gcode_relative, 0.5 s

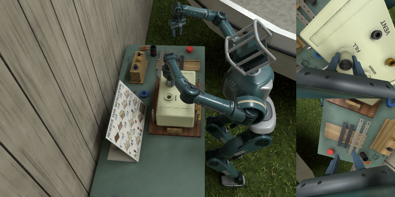R 450 -471 291, 0 0 -100, 86 50 0, 39. L 471 -101 200, 0 -1 -100, -64 77 0, 38. Base. Camera 354 1143 1593, 14 -61 -78, -99 -12 -8

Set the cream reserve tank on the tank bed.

T1 G91 G1 X0.0 Y0.0 Z0.0 A0.0 B0.0 C0.0 S39.2
T2 G91 G1 X-0.5 Y-0.1 Z-20.3 A0.0 B0.0 C0.0 S0.0
